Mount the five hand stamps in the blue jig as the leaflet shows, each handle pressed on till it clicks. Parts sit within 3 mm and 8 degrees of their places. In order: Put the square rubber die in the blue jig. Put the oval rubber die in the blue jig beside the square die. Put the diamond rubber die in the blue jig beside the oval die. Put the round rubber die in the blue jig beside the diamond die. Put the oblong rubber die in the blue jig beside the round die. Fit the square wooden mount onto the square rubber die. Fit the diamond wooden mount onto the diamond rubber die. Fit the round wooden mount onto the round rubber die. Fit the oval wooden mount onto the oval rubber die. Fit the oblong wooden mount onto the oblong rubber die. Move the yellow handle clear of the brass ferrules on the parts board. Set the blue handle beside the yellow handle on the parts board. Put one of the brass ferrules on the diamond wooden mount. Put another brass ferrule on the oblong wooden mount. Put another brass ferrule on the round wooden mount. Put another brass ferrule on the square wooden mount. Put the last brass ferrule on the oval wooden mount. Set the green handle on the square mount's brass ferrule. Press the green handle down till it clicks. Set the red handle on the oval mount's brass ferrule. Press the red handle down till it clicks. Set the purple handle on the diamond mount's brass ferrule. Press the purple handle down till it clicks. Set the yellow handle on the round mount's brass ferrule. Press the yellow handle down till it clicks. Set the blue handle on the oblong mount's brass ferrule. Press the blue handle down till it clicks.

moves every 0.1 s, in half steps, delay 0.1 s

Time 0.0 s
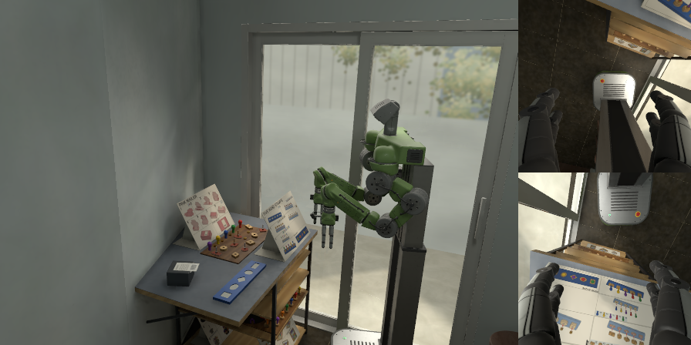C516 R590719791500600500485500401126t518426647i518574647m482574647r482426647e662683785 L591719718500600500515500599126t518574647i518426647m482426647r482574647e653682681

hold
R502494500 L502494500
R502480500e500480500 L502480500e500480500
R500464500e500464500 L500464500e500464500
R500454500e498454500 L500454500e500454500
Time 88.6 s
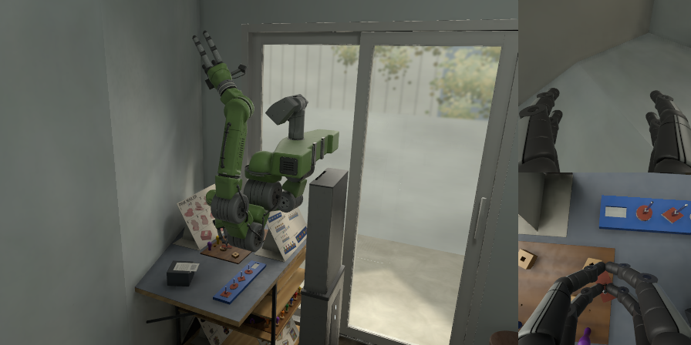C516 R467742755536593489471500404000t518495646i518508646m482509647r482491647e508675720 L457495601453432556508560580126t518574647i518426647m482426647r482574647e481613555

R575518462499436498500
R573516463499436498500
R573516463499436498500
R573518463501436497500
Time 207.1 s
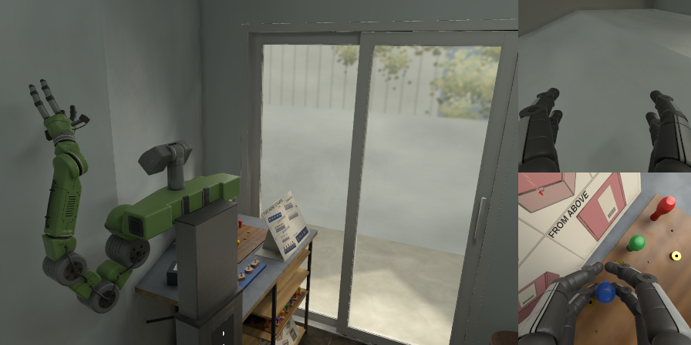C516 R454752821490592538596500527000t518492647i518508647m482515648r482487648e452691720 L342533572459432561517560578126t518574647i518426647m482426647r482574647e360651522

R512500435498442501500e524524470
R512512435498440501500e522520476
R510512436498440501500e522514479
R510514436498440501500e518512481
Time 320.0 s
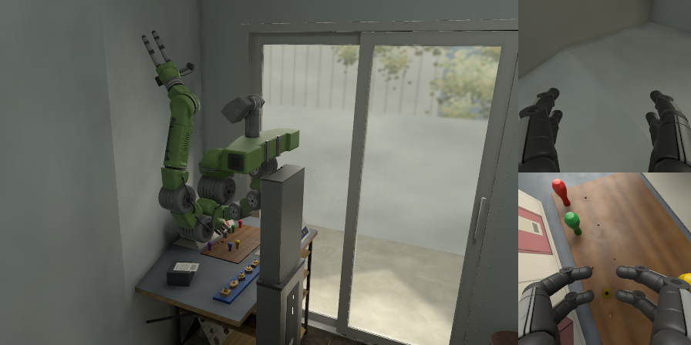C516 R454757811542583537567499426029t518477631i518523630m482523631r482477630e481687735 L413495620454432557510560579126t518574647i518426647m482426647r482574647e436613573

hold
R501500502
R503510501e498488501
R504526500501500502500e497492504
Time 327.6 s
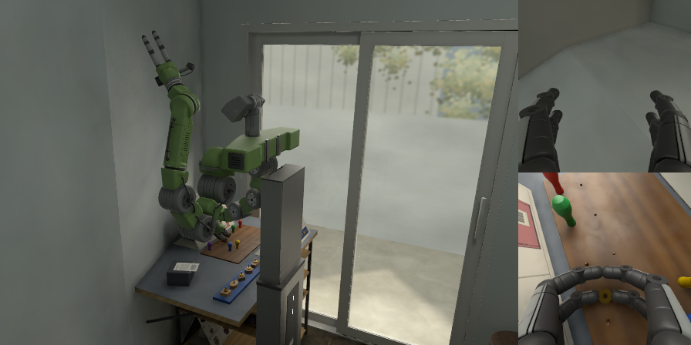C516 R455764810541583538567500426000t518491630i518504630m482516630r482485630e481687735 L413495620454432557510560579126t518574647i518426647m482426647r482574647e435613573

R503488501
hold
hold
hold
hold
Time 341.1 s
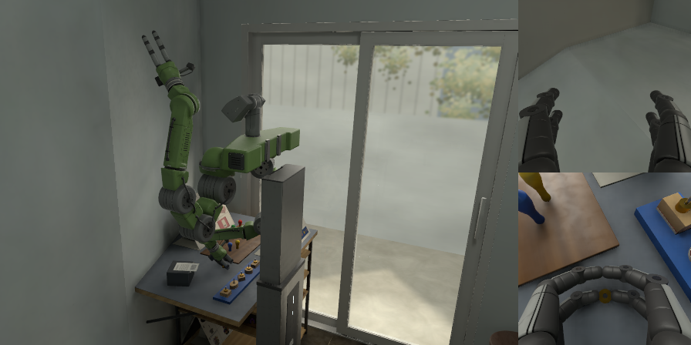C516 R463768738541583538567500426000t518491630i518504630m482516630r482485630e511694708 L413495620454432557510560579126t518574647i518426647m482426647r482574647e435613573

R505452493500504500500
R510448476500512500500
R517456459500520500500
R520470448499526498500
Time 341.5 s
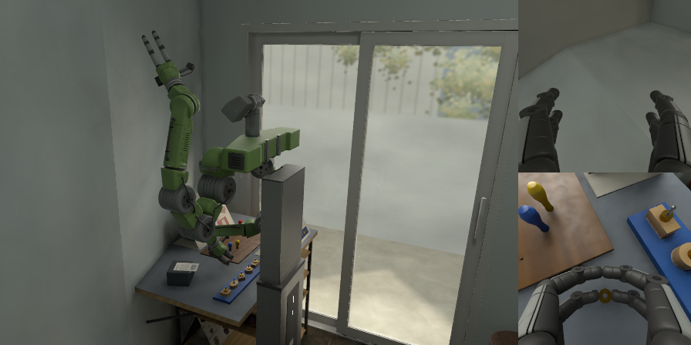C516 R464760736542583536564501423000t518491630i518504630m482516630r482484630e513691708 L413495620454432557510560580126t518574647i518426647m482426647r482574647e435613573

R521482446499528498500
R520488444499530498500
R522488443499530498500
R522488443499530498500
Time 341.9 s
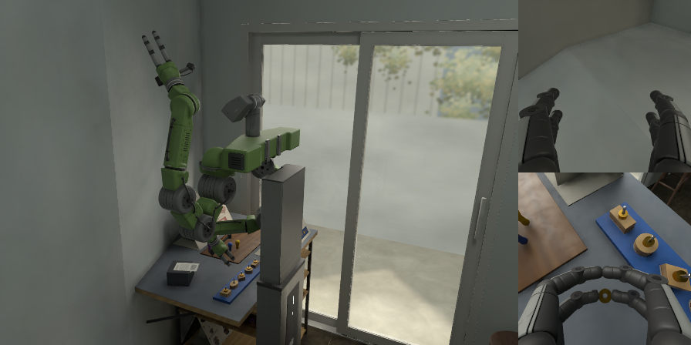C516 R468755724548583528548501412000t518491630i518504630m482516630r482484630e513686709 L413495620454432557510560580126t518574647i518426647m482426647r482574647e435613573

R522488443497530499500
R522488443497530499500
R521490441499530498500
R521490441499528498500
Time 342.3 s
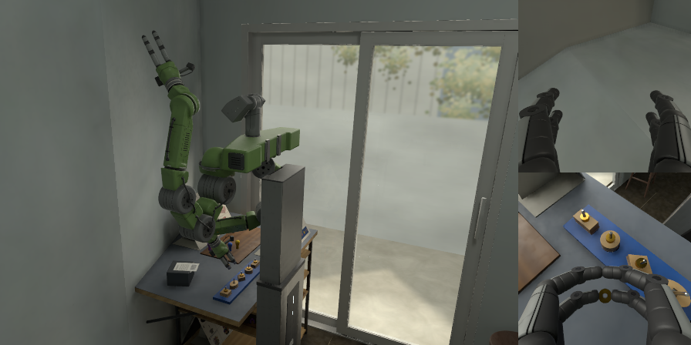C516 R472753712553583517529501404000t518491630i518504630m482516630r482484630e513679709 L413495620454432557510560580126t518574647i518426647m482426647r482574647e435613573

R521488441497528499500
R521488441497530499500
R521490441497530499500
R522494439499530498500t500502499
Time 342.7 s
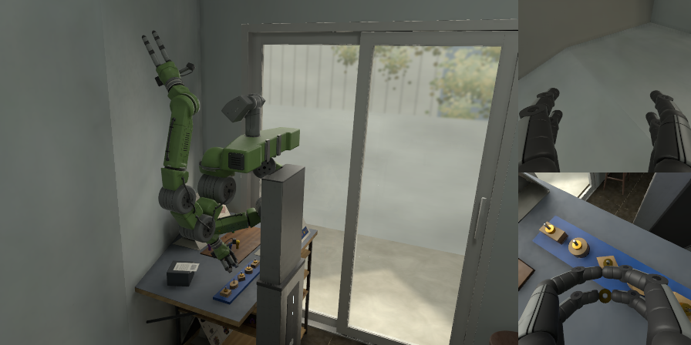C516 R476750699555583506509501400000t518491630i518504630m482516630r482484630e513674710 L413495620454432557510560580126t518574647i518426647m482426647r482574647e435613573

R522498439499528498500
R519508442497522499500
R516516453498516501500
R512512471
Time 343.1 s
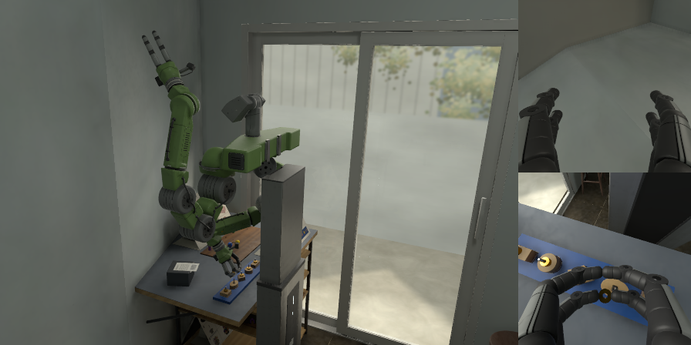C516 R480750685555583495490501400000t518491630i518504630m482516630r482484630e514672711 L413495620454432557510560580126t518574647i518426647m482426647r482574647e435613573

hold
R502500499497502499500
hold
hold
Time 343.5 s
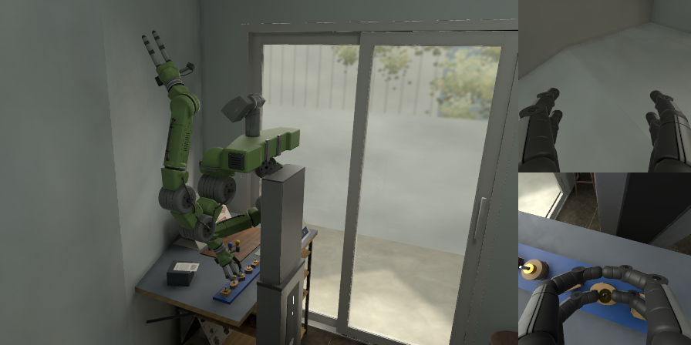C516 R481752682555583493487500401000t518491630i518504630m482516630r482484630e515673711 L413495620454432557510560579126t518574647i518426647m482426647r482574647e435613573

R500502504
R500506504
R500512504
R501518502
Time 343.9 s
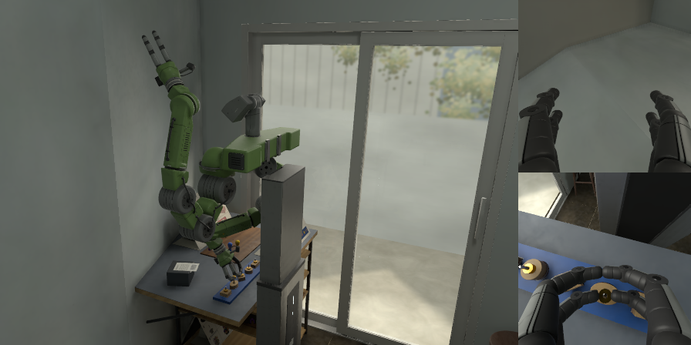C516 R481752682555583492486500401000t518491630i518504630m482516630r482484630e514673711 L413495620454432557510560579126t518574647i518426647m482426647r482574647e435613573

R501520502
R501520502t500501499
R501520502
R501520502
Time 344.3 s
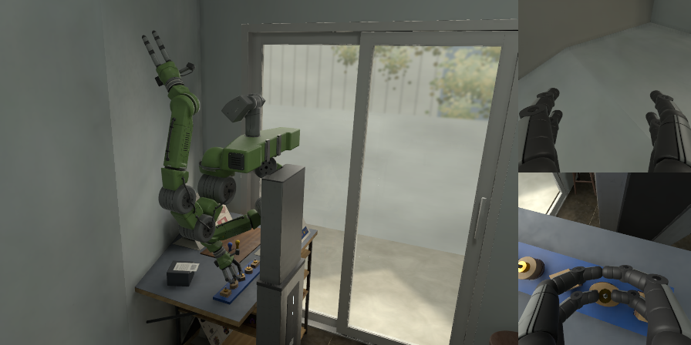C516 R481756682556583492486500401000t518491630i518504630m482516630r482484630e514676711 L413495620454432557510560579126t518574647i518426647m482426647r482574647e435613573

R501512502
hold
hold
Re509512504
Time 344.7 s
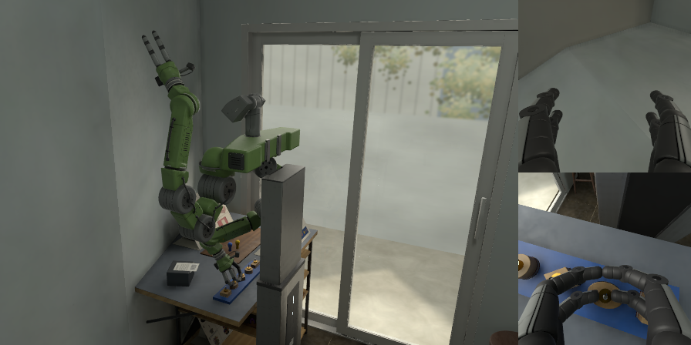C516 R481759682556583492486500401000t518491630i518504630m482516630r482484630e513677711 L413495620454432557510560579126t518574647i518426647m482426647r482574647e435613573

hold
Rt500500499i500501499m500498499r500502499
Rt500494500i500509500m500502500r500498500
Rt500487500i500517500m500505500r500494500
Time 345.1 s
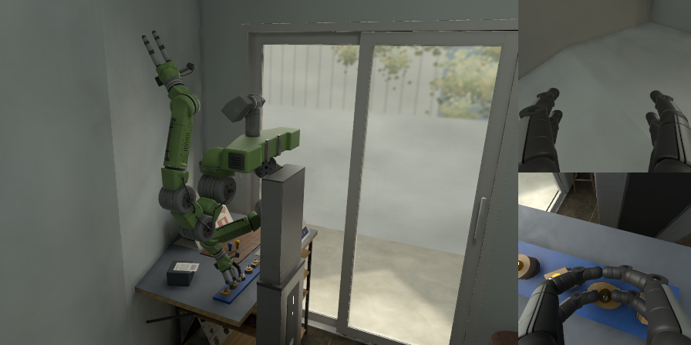C516 R481759682555583492486500401000t518491630i518504630m482516630r482484630e513678711 L413495620454432557510560579126t518574647i518426647m482426647r482574647e435613573

Rt500487501i500517501m500506500r500494500
hold
Rr500497500
Rt500499500i500501500
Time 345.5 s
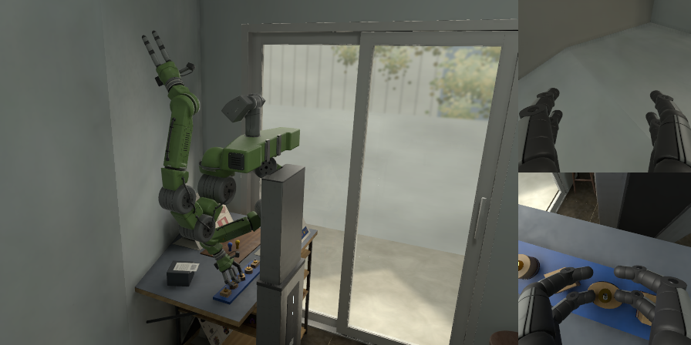C516 R481759682555583492486500401028t518478631i518521631m482521630r482479630e513678711 L413495620454432557510560580126t518574647i518426647m482426647r482574647e435613573

Rt500501500
Rt500501500
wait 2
R503476501e508496502
R503452501e514490504
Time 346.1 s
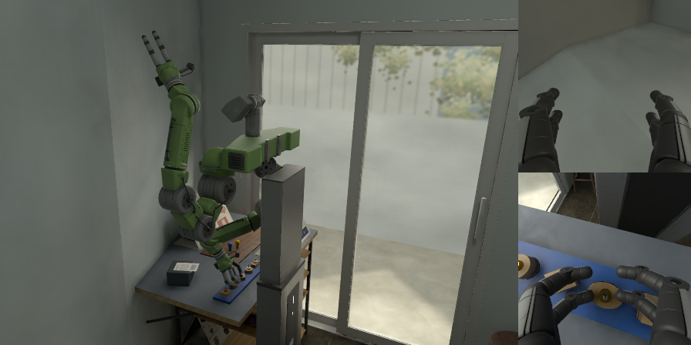C516 R481759682555583492486500401029t518477631i518523631m482522630r482477630e513678711 L413495620454432557510560579126t518574647i518426647m482426647r482574647e435613573

R501442502
R501448502e508484502
R503466501
hold
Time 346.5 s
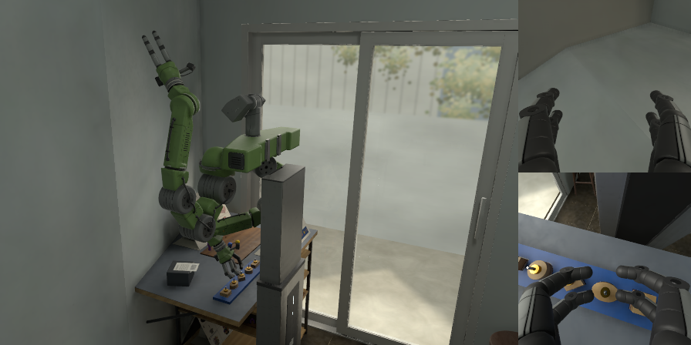C516 R481747682555583492486500401029t518477631i518523631m482522630r482477630e516675712 L413495620454432557510560580126t518574647i518426647m482426647r482574647e435613573

hold
hold
hold
R501500502t500494506i500506506m500506506r500494506
Rt500483513i500522515m500522515r500479515
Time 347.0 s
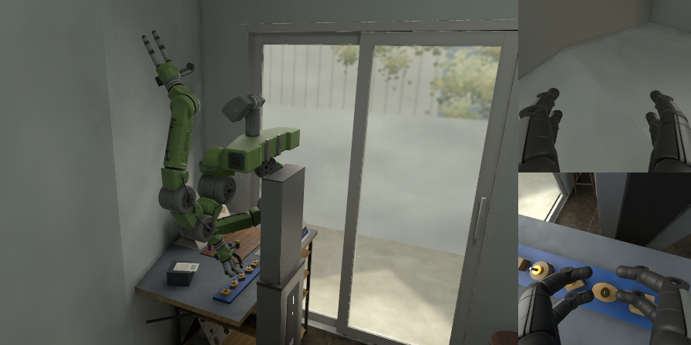C516 R481747682555583492486500401029t518477631i518523631m482522630r482477630e516674712 L413495620454432557510560579126t518574647i518426647m482426647r482574647e435613573

Rt500464516i500539516m500540516r500461516
Rt500458510i500543509m500543509r500457509
hold
Rt500484498i500514498m500514498
